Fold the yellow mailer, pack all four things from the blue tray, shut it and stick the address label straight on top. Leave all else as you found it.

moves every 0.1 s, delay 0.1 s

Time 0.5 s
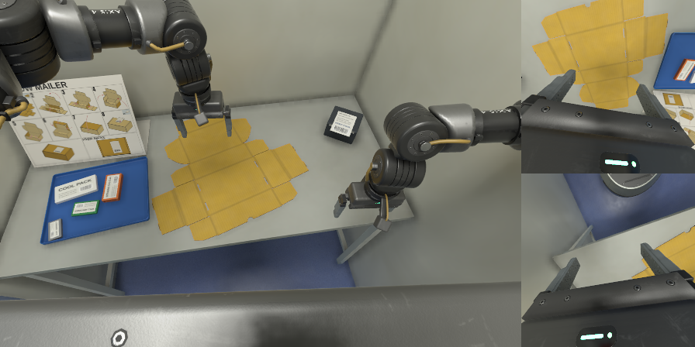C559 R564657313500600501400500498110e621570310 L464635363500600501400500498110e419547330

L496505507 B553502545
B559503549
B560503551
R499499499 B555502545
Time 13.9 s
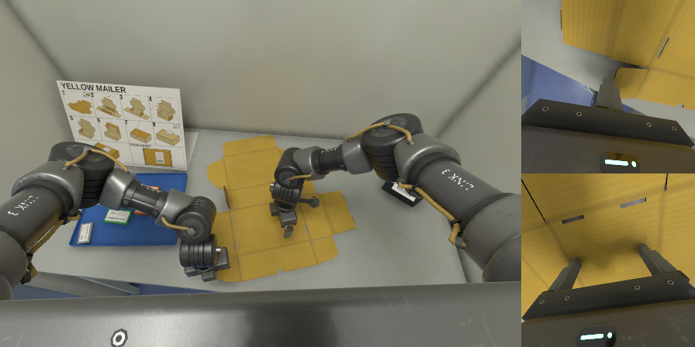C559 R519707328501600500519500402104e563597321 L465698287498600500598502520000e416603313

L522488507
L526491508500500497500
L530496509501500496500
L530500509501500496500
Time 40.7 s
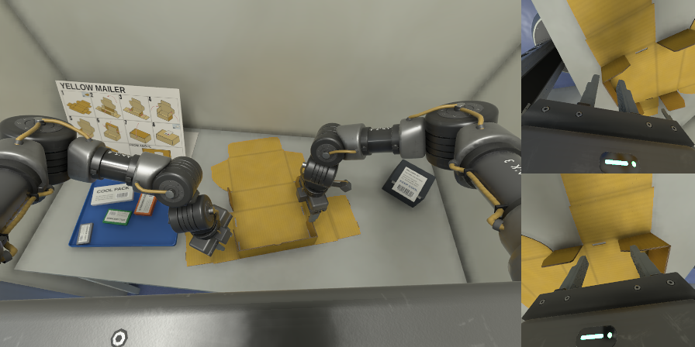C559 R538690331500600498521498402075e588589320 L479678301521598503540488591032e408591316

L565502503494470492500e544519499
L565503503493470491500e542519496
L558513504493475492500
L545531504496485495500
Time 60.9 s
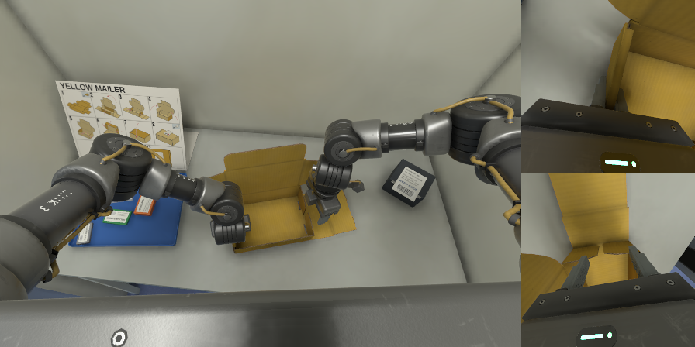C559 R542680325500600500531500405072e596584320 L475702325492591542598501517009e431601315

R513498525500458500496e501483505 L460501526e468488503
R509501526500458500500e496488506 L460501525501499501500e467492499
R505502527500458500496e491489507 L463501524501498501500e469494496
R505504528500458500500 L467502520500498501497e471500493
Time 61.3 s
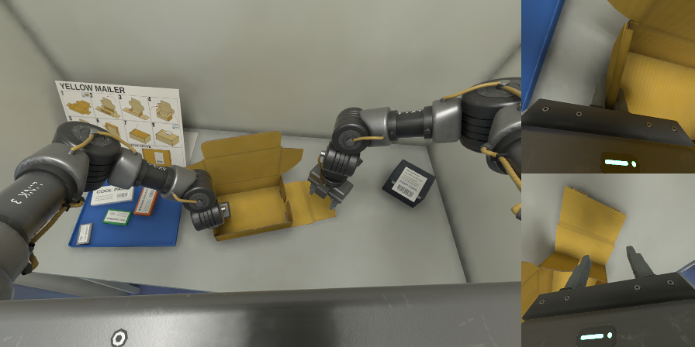C559 R547679334500600500577500436064e597577321 L459702335491591541598501519011e418595316

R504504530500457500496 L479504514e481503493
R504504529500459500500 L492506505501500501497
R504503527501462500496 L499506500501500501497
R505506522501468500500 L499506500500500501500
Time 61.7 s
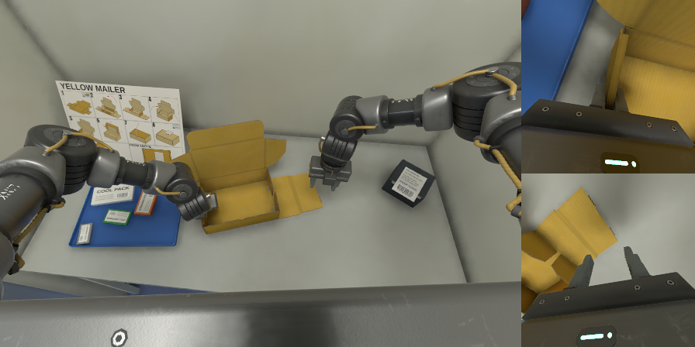C559 R550681346501600500599499489056e592573325 L451703342490590541598501521010e410595314

R507519515500480500496
R510533509500492500500
R513543504500499500496
R514541503e496533490
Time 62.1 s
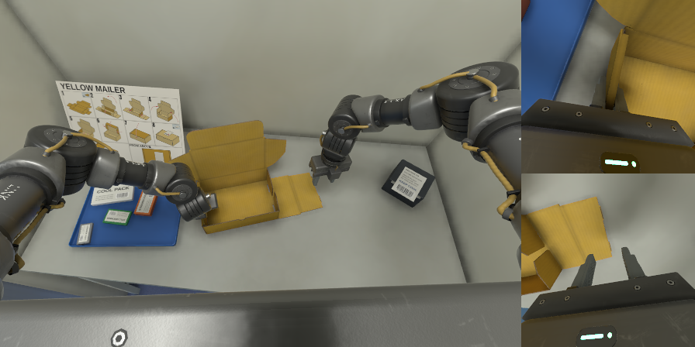C559 R553688353500600500598500520048e587576325 L451703342490590542598501521009e409595315

R509527502500500500496e499524491
Re500510496
R500501501501500500496
hold
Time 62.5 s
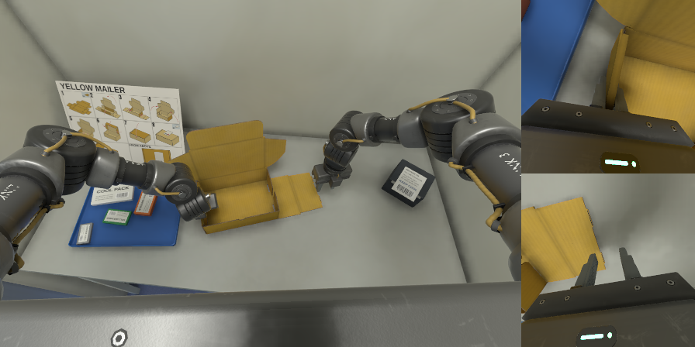C559 R556699353500600500598500520040e586585322 L451703342490590542598501521009e409595315

R500501501500500500496
hold
R499501501500500500496
hold
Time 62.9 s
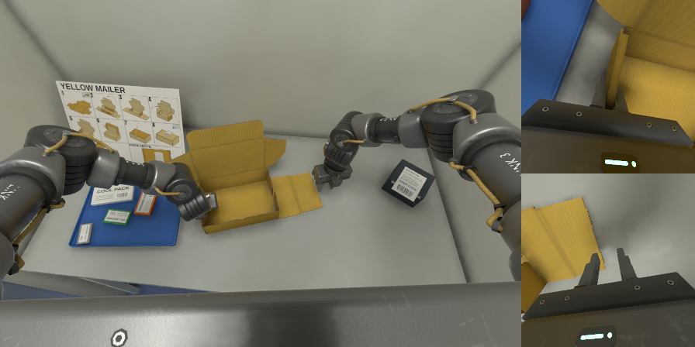C559 R556699354500600500598500520032e586585322 L451703342490590542598501521009e409595315

R499500501500500500496
R500500501
R500500501500500500496
hold
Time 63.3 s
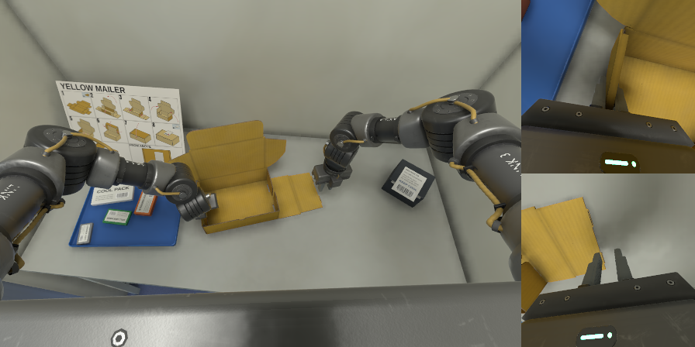C559 R556699354500600501598500520024e586585322 L451703342490590542598501521009e409595315

R499501501500500500496
hold
R499501501499500500496
hold
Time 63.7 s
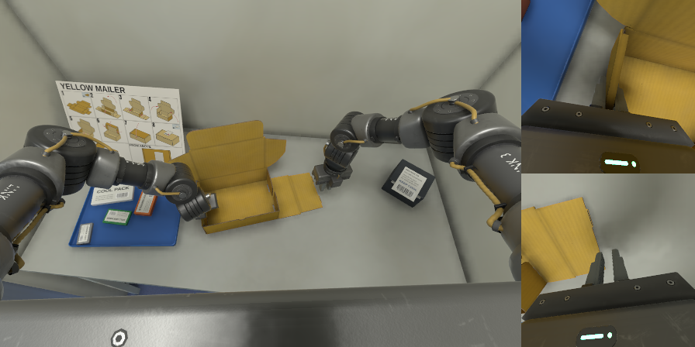C559 R556699354500600501598500520016e586585322 L451703342490590542598501521009e409595315

R500500501500500500497
hold
R500501501500500500497
hold
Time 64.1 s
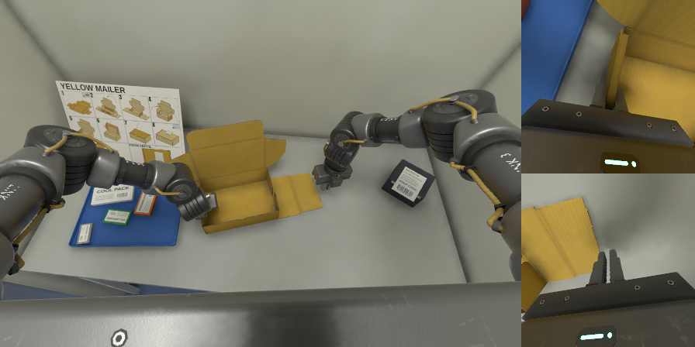C559 R556699354500600501598500520007e587585322 L451703342490590542598501521009e409595315

R499500500
R495488501
R491475502
R492477504
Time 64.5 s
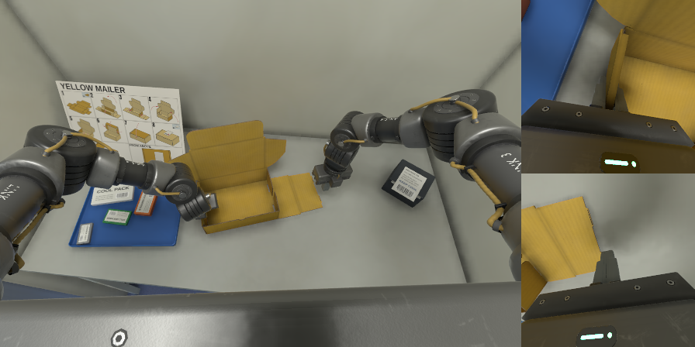C559 R556697353500600500598500520000e587584323 L451703342490590542598501521009e409595315

R497491505500499499500
R503511505
R508525505
R508525503
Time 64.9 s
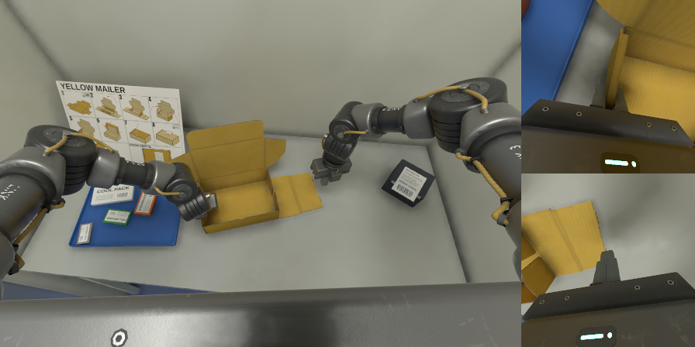C559 R554692355501600501598499521000e587581324 L451703342490590542598501521009e409595315

hold
hold
hold
hold
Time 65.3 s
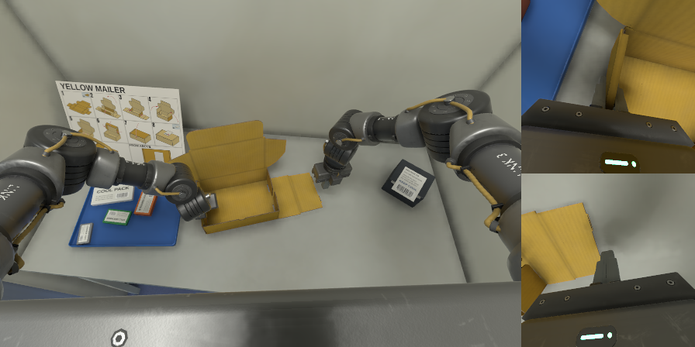C559 R557699355501600501598499521000e585586323 L451703342490590542598501521009e409595315

hold
R499500501
R498500500
hold
hold
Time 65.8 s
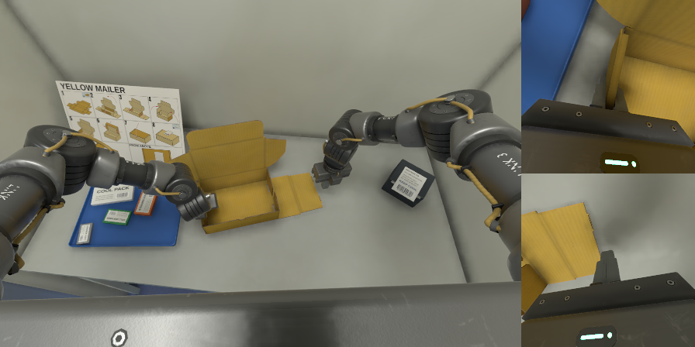C559 R556698355501600501598499521000e585585323 L451703342490590542598501521009e409595315

hold
R497516500 L499508499
R495528499
R495526498 L499509499
R497512501500500500500
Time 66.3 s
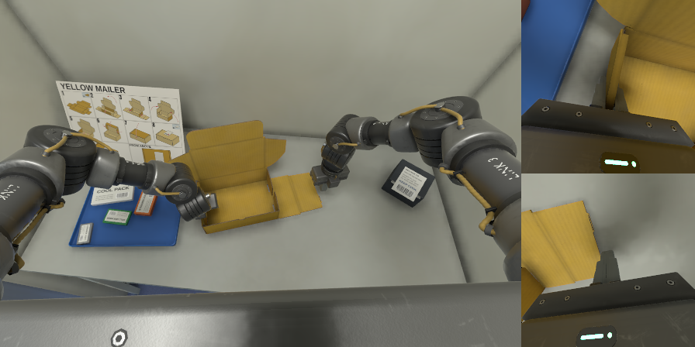C559 R555704355501600500598499521000e581590322 L451703342490590542598501521009e409595315

R499506501
R500504502
R497503501
R494502500
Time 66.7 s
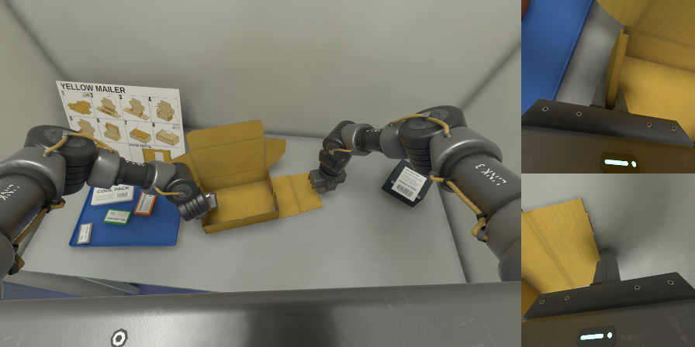C559 R555708355500600501598499521000e579593321 L451703342490590542598501521009e409595315

R493501499
R494501499
R494501500
hold
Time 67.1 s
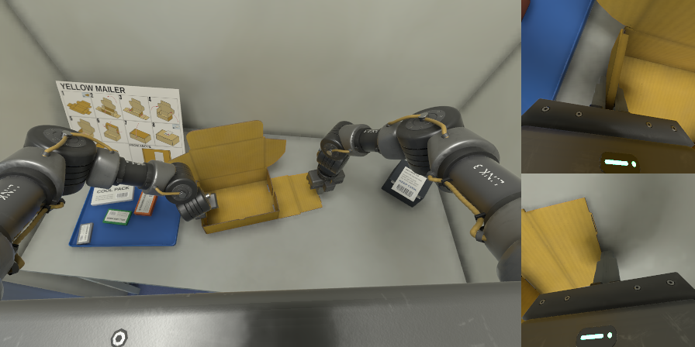C559 R553708355501600501598499521000e578593321 L451703342490590542598501521009e409595315

R494498500
R494494500
R493489499
R492486499
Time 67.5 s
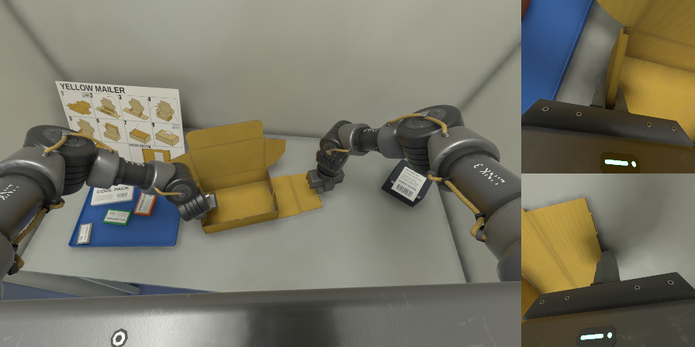C559 R553707355502600501598498521000e578592321 L450703342490590542598501521009e409595315

R489484499
R488483499499500502500
R485483498498500504500
R482484498498500508500
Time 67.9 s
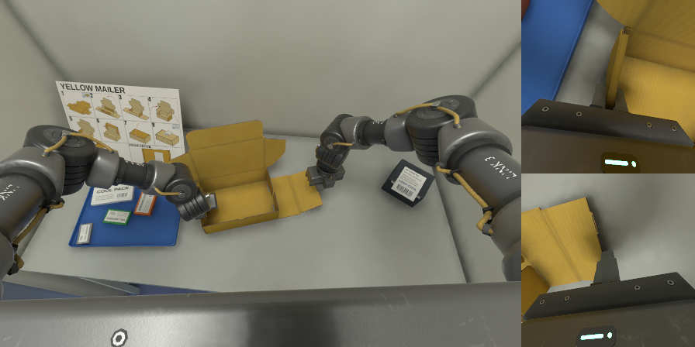C559 R551700354502600501598498520000e581587323 L450703342490590542598501520009e408595315

R479485497497499512500
R477488496496499515500
R475492496496500517500
R472496495495500518500
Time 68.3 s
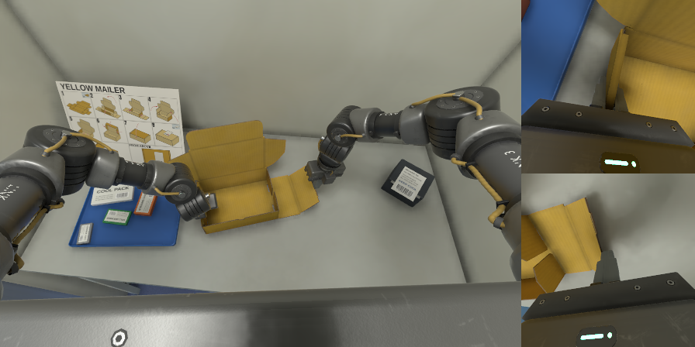C559 R547693353489599498597511521000e587584323 L450703342490590542598501520009e408595315

R471499495495500518500
R472501495496500517500
R481511497498500511500
R491522499
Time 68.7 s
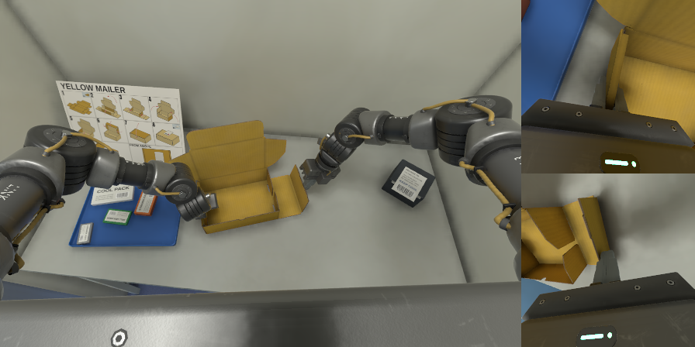C559 R536692351466594493592535519000e591587320 L451703342490590542598501520009e409595315

R497527500501500501500
R499525501
R499509501502500500500
R496493501503500499508
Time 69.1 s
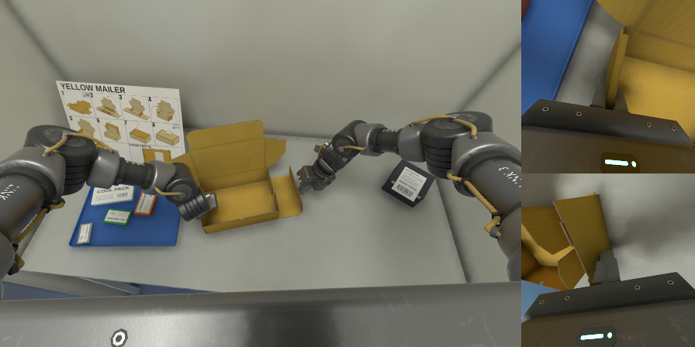C559 R534701350462592493590539520000e588594318 L451703342490590542598501520009e409595315

R492481500503500499500e511484505
R489478499503500500514
R485478498503500501500
R482480497504500501508
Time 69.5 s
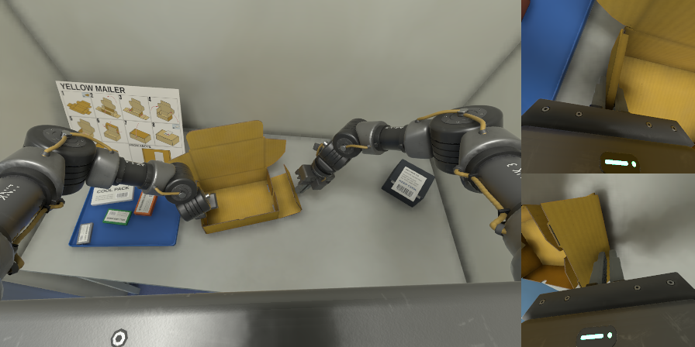C559 R532695350463593497590537521014e591589319 L450703342490590542598501520009e409595315

R479483497504500501500
R477486496504500501505
R475490496504500501500
R473493496505500501500
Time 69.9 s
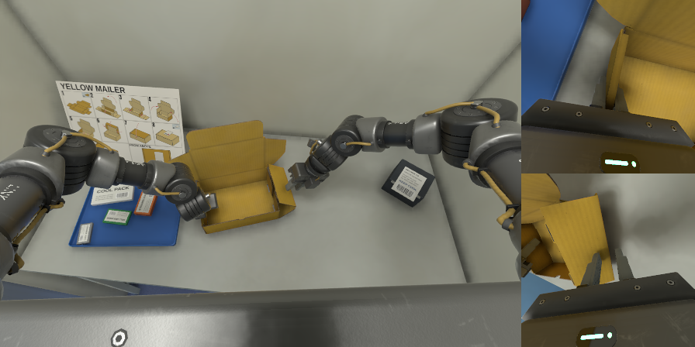C559 R525688349461592503590537523026e593586320 L451703342490590542598501520009e409595315

R470496495505500500500
R469497495505500499510
R474500496504500498500
R481502497503500498516
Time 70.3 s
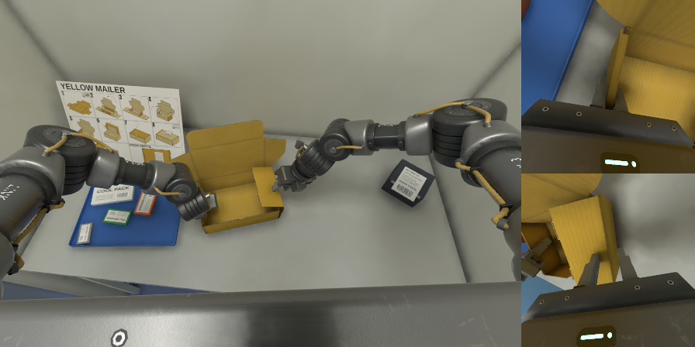C559 R514685347461592510590535525036e589587321 L451703342490590542598501520009e409595315

R487503498502500498500
R489503499501500498500
R493503500
hold
